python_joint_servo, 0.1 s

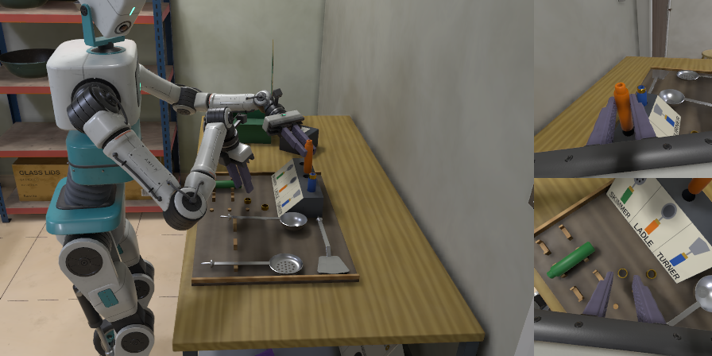R joints 41 28 -51 121 -136 99 28, 432 -69 75, 30 22 -93, 61 -79 1, 36. L joints 51 22 -48 73 -84 44 129, 637 -35 163, 36 -87 -34, -92 -39 -1, 24. Torso joints 385. Base. Camera 219 -1427 794, 18 87 -45, 98 -19 2
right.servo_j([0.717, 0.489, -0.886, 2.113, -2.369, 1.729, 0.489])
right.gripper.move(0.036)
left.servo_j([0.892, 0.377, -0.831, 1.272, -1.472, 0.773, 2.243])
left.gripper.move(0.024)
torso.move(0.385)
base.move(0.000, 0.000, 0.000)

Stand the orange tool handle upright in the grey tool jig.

left.servo_j([0.881, 0.374, -0.828, 1.268, -1.468, 0.765, 2.229])
left.gripper.move(0.000)
